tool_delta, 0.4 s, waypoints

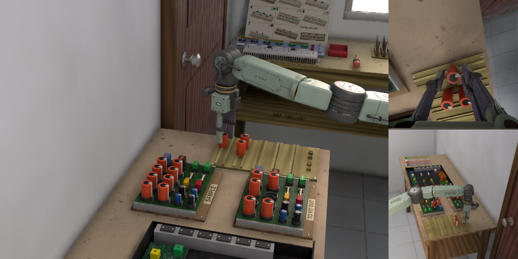R 111 764 1557, 0 100 0, 53 0 85, 38. Base. Camera 809, 1 43 90, 100 -3 0

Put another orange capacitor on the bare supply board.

R499501500500500500462 B500500500
